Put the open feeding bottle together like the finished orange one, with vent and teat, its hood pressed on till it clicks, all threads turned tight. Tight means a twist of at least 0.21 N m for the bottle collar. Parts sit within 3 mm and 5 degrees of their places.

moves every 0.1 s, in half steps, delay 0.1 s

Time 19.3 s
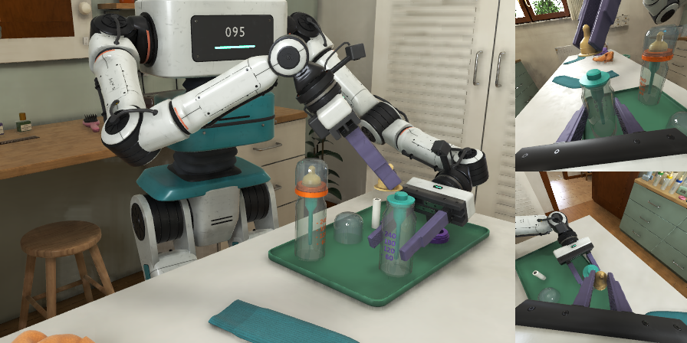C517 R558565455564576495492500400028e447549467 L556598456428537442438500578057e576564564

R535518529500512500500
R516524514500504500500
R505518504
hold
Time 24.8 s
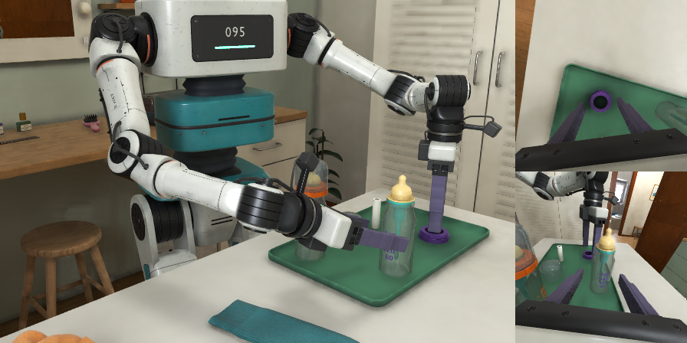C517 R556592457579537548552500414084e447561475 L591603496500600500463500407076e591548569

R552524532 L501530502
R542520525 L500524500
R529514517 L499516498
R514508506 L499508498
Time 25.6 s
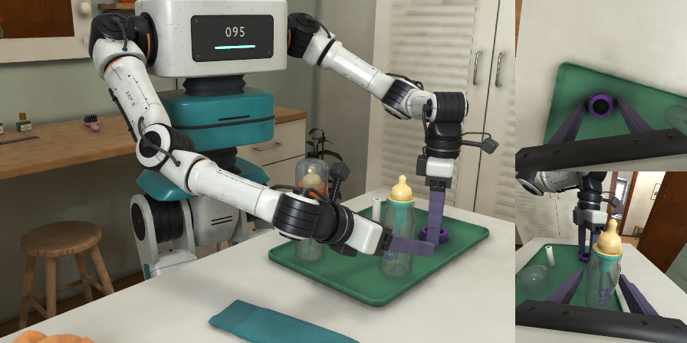C517 R569597465579537548552500414084e458559479 L591610496500600500463500407076e590550570

L500500500500500500460
L500500500500500500460
L500500500500500500460
L500500500500500500490
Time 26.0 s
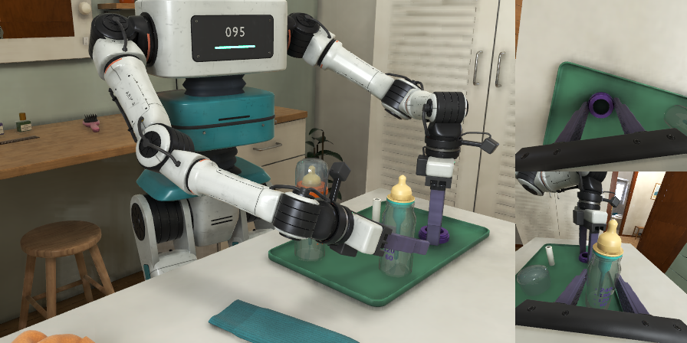C517 R569597465579537548552500414057e458559479 L591610496500600500463500407059e590550570

L500500500500500500490
L500494500500498500490
L499470498500488500500
L498440496500476500500
L493418490500464500500e511468481
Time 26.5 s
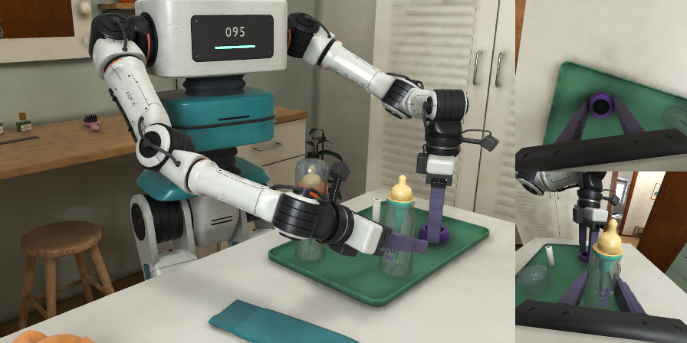C517 R569598465579537548552500414057e458559479 L591608496500600500467500406059e591550570

L486406482501456502500e515448472
L476402472501456502500e514434461
L466408461500456500500e508424451
L459416451502454499500e498422443
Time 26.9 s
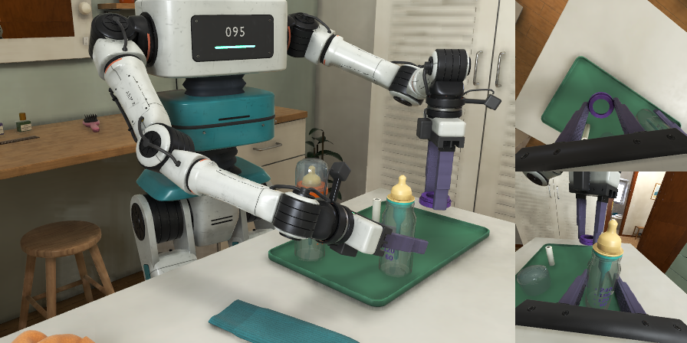C517 R569598465579537548552500414057e458559479 L588588492499600500497500400059e593539564

L453424443501454502500e487424439
L447436435498454501500e478422435
L443446428498454501500e467426436
L441456425500454500500e450442429
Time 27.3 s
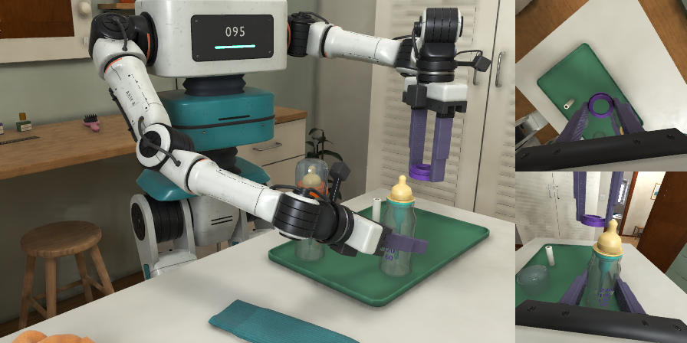C517 R569597465579537548552500414057e458559479 L577571479500600500532500405059e591522551

L441470425500456500500e441458429
L449502436497468499500e446486442
L463532454497482499500
R500500500 L481546476497492499500
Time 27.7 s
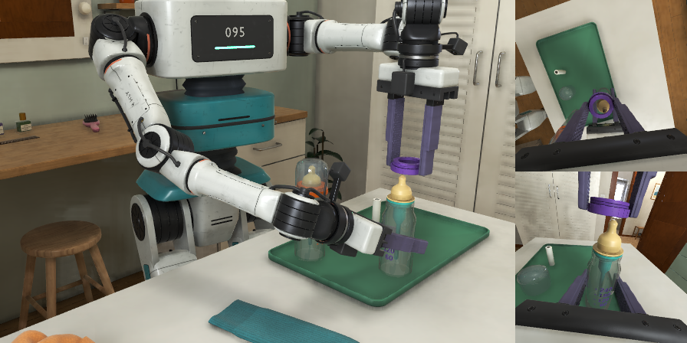C517 R569597465579537548552500414057e458559479 L565565464500600501560501420059e578513536

L495542491
L500524500
L501508502
hold
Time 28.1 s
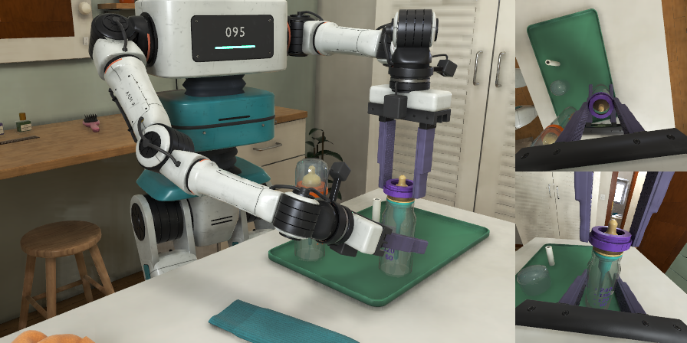C517 R569598465579537548552500414057e458559479 L562573461500600500563500422059e576517534

hold
L500504500501500502500
L500508500
L500510500
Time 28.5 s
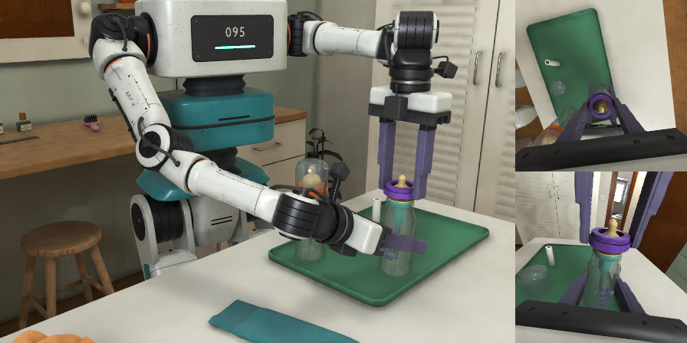C517 R569598465579537548552500414057e458559479 L562574461499600500563500422059e576517534

L500508500502500499500
L500506500
L499504498
L500506500
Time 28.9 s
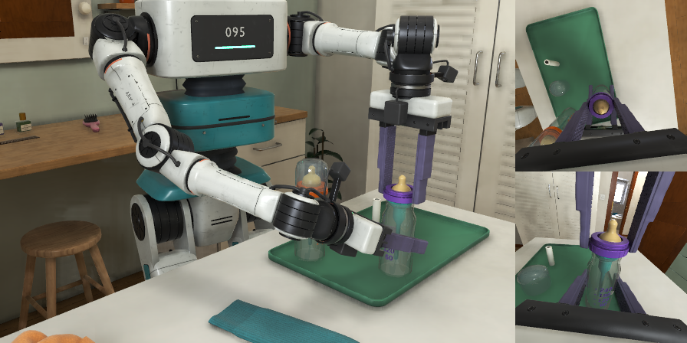C517 R569598465579537548552500414057e458559479 L562576461499600501563501422059e576517534

L498508501
L500508500
L500506500
L500504500
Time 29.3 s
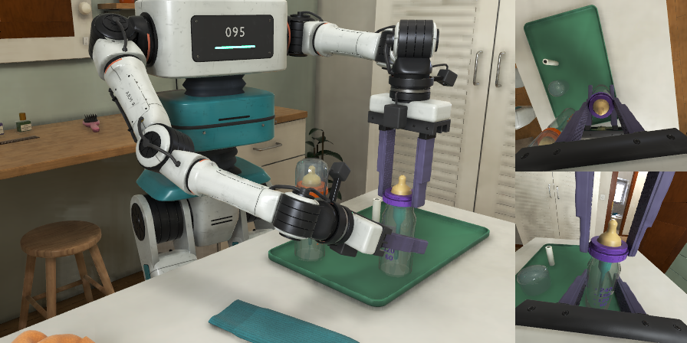C517 R569597465579537548552500414057e458559479 L562577461499600500563501422059e576518534

hold
hold
L501502502500546500500
L501502502500592500500
L500502500500606500500
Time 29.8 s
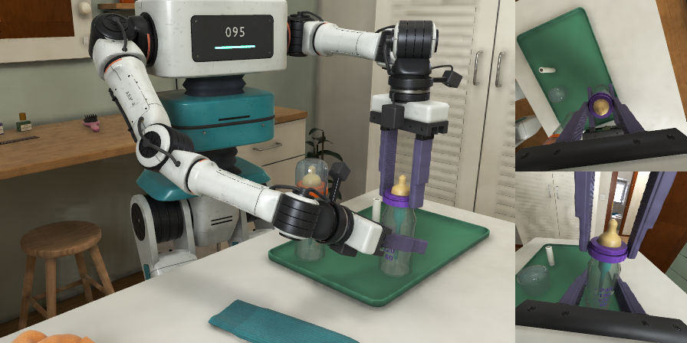C517 R569598465579537548552500414057e458559479 L562577461499600500542501409059e576518534

L500502500500606500500
L500502500500606500500
L500502500498606501500
L500502500498608501500
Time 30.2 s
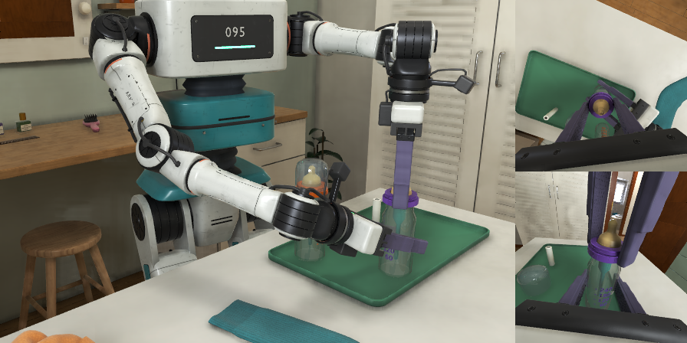C517 R569598465580537548552500414057e458559479 L562577461500600500463500407059e576517534

L500502500500608500500
L500502500500606500500
L500502500501606502500
L502502499501608502500
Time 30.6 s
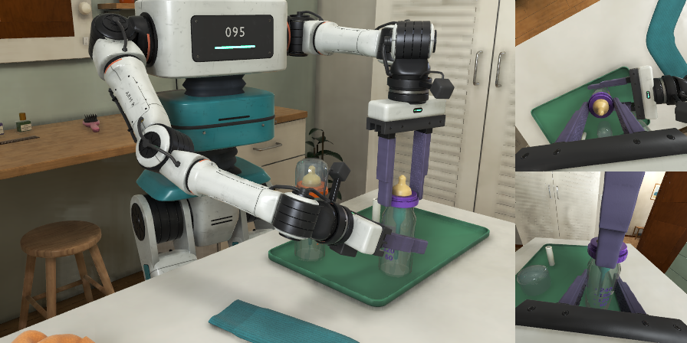C517 R569598465580537548552500414057e458559479 L562577461500600500407500464059e576516534

L500502500499608503500
L500502500498608501500
L500502500500608500500
L500502500501606502500
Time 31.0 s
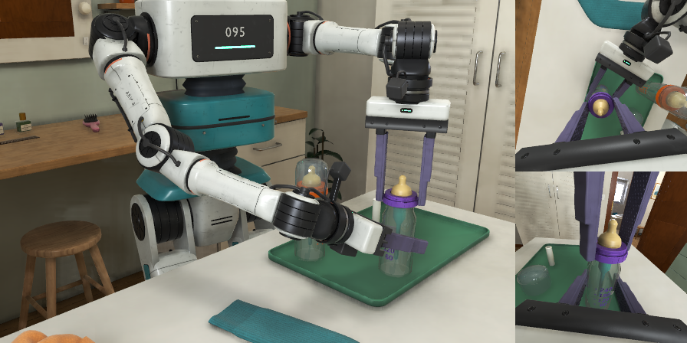C517 R569598465579537548552500414057e458559479 L562578461500600500410500544059e576516534

L500502500501606502500
L500502500501608502500
L500502500501608502500
L500502500501606502500
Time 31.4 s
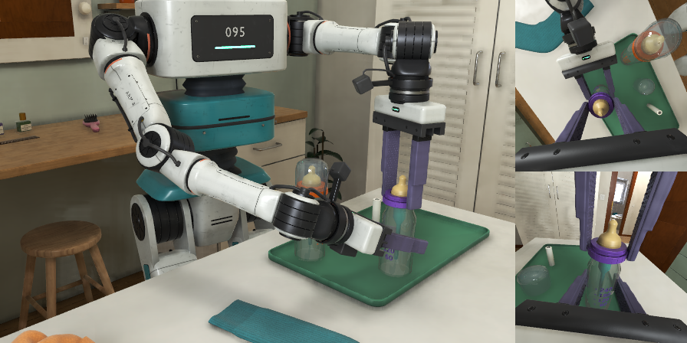C517 R569597465579537548552500414057e458559479 L562578461500600500471500596059e576515534

L500502500500606500500
L500502500500608500500
L500502500500608500500
L500502500500606500500
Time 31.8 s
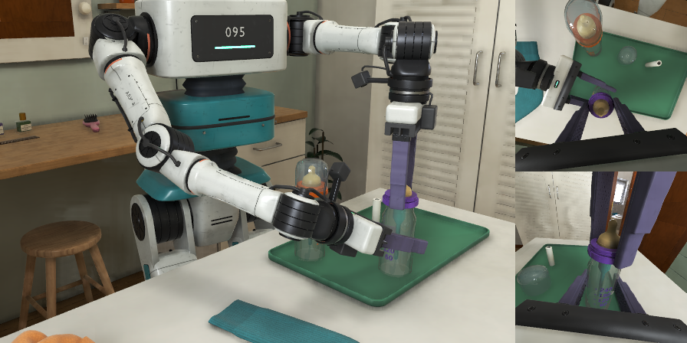C517 R569597465579537548552500414057e458559479 L562578461500600500551500586059e577514534

L500502500500606500500
L500502500500608500500
L500502500500600500500
L500502500500562500500
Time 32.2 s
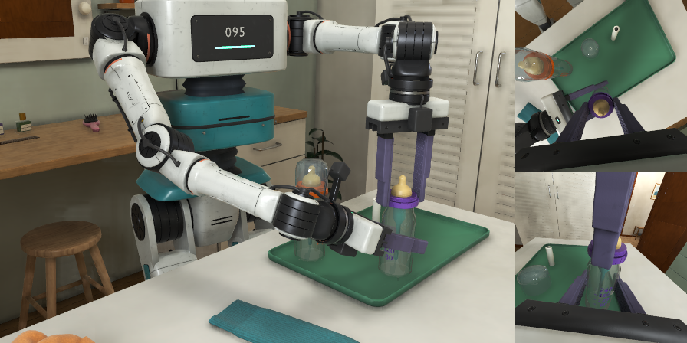C517 R569598465579537548552500414057e458559479 L562578461499600500597501523059e577514534

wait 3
L500502500500500500510
L500502500500500500509
hold
hold
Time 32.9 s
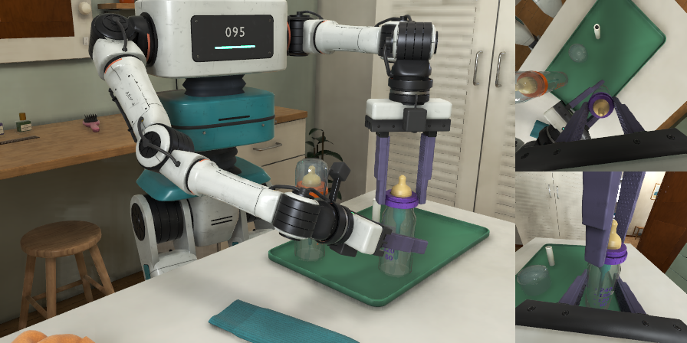C517 R569598465579537548552500414057e458559479 L562578461499600500600501505059e577514534

hold
L500500500
L500500500500478500500
L500500500502436499500
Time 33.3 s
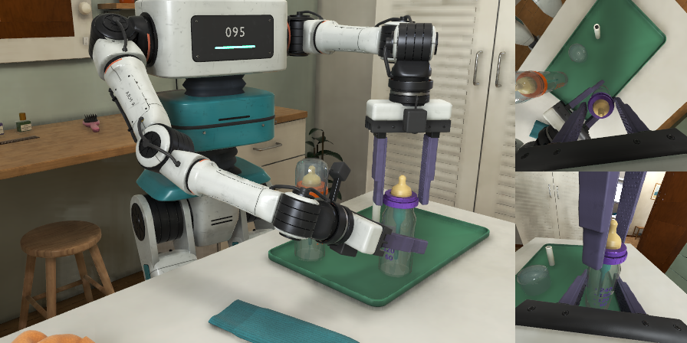C517 R569598465579537548552500414057e458559479 L562578461499600500600501505068e577514534

L500500500502408499500
L500498500500402500500
L500500500500400500500
L500500500500400500500
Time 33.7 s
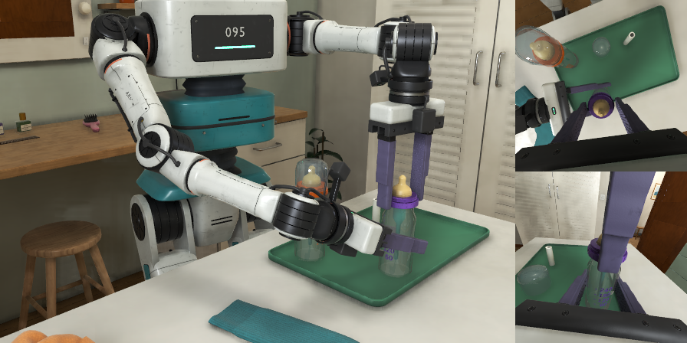C517 R569598465579537548552500414057e458559479 L562578461500600500579500561068e576514534

L500500500500400500500
L501500502500400500500
L500500500500400500500
L500500500500400500500
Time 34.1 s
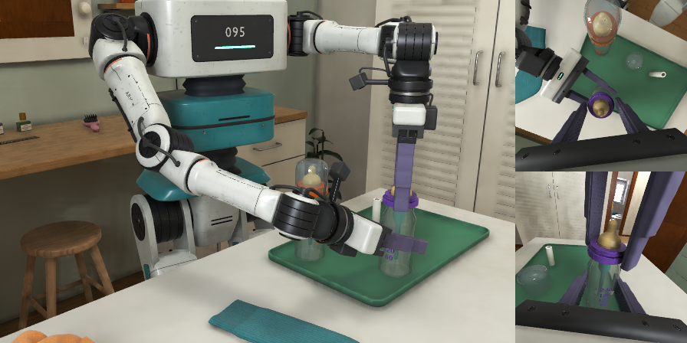C517 R569598465579537548552500414057e458559479 L562578461500600500514500599068e577515534

L500500500500400500500
L500500500502400499500
L500500500502400499500e495512498
Re502500504 L500500500500400500500
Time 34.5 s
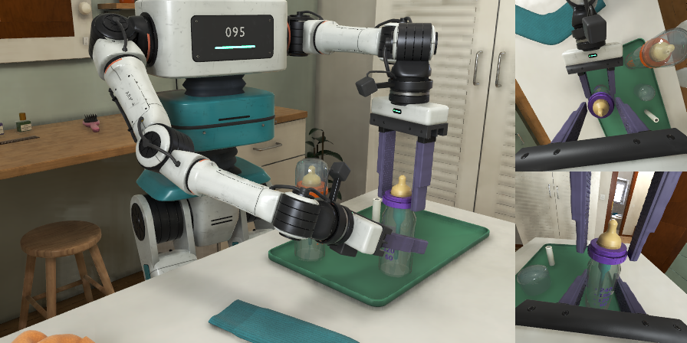C517 R569598465579537548552500414057e458559479 L562578461500600500441499581068e576515534

L500500500500400500500e501506502
L500500500500400500500
L499498498500400500500
L501500502500400500500
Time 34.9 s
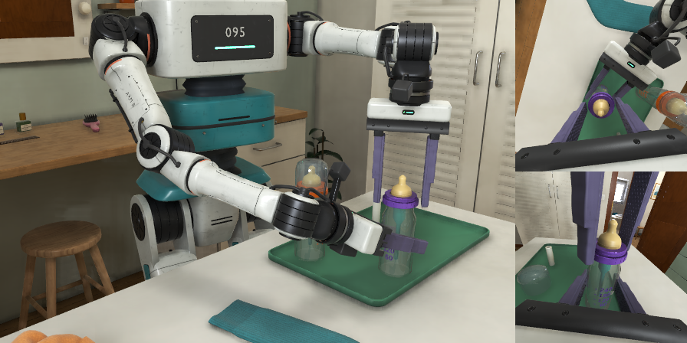C517 R569598465579537548552500414057e458559480 L562578461499600500402499517068e576517534

L500500500502400499500
L500500500502398499500
L500500500500400500500
L500500500500400500500
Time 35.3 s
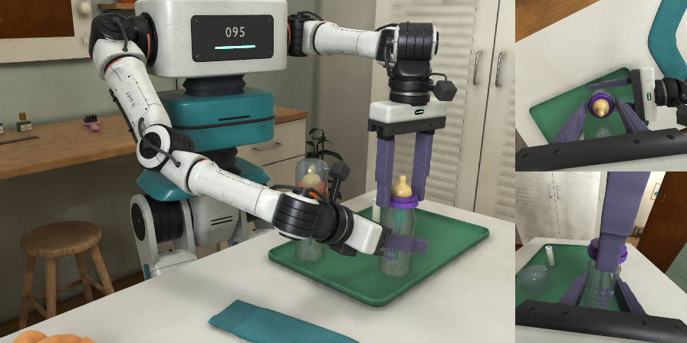C517 R569598465579537548552500414057e458559480 L562578461499600501418500443068e576517534

L500502500502400499500
L500502500502400499500
L500500500500422500500
L500500500500464500500
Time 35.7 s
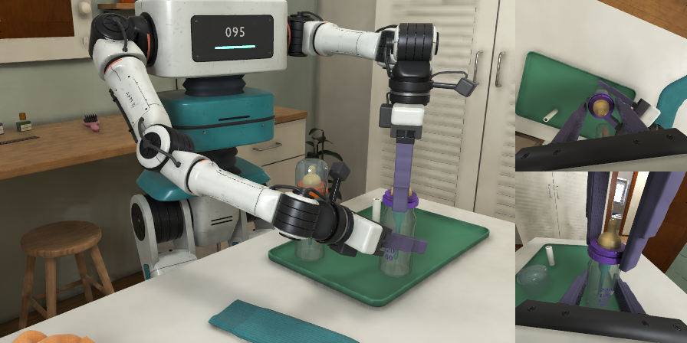C517 R569598465579537548552500414057e458559480 L562578461499600501480500402068e576518534

L500500500
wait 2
L500500500500500500460
L500500500500500500460
L500500500500500500460
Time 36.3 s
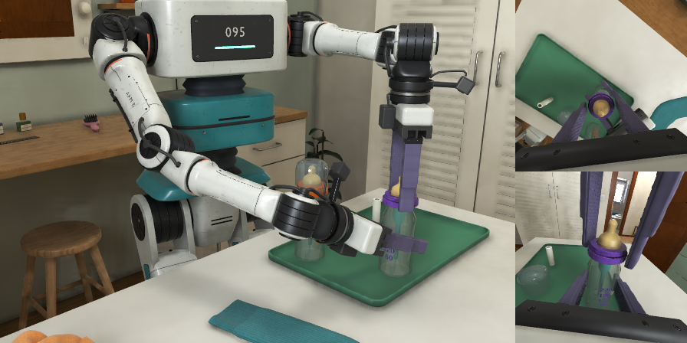C517 R569598465579537548552500414057e458559480 L562578461499600500496500400068e576518534

hold
L500500500500500500490
L500500500500500500490
L500500500500524500490
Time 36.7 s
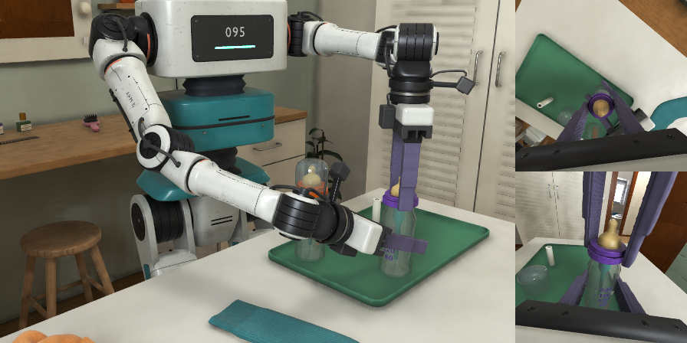C517 R569598465579537548552500414057e458559480 L562578461499600500496500400059e576518534

L500500500500564500500
L500500500500592500500
L500500500498602501500
L500500500498602501500
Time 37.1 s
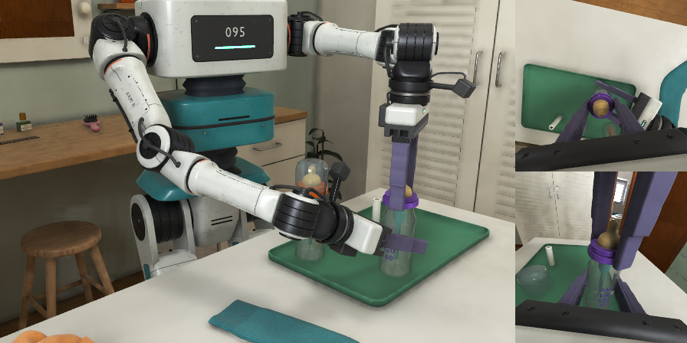C517 R569598465579537548552500414057e458559480 L562578461499600501447500415059e576518534

L500500500498602501500
L500500500500602500500
L500500500500602500500
L500500500498602501500
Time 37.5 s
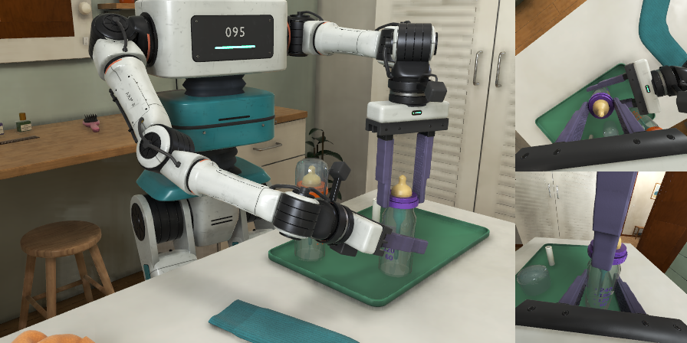C517 R569598465579538548552500414057e458559480 L562578461500600500403500477059e576517534

L500500500499602503500
L500500500501602502500
L498500501500602500500
L498500501500602500500
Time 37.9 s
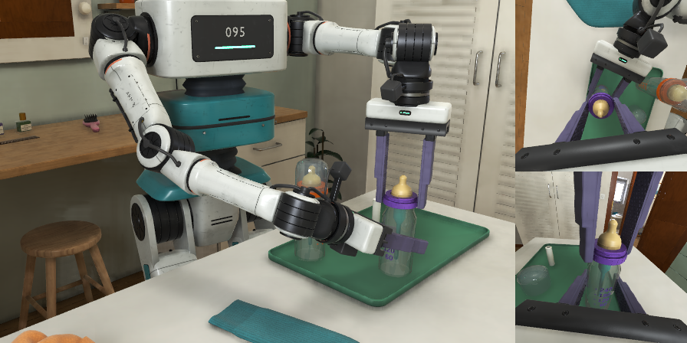C517 R569598465579538548552500414057e458559480 L562578460500600500415500553059e576516534

L501500502501602502500
L501500502501602502500
L501500502501600502500
L501500502501600502500
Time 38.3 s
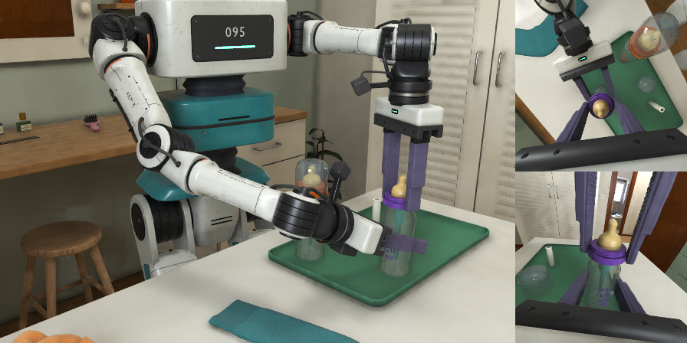C517 R569598465579538548552500414057e458559480 L562579461500600500477500597059e577515534

L500500500501602502500
L500500500500598500500
L500500500502588499500
L500500500502574499500
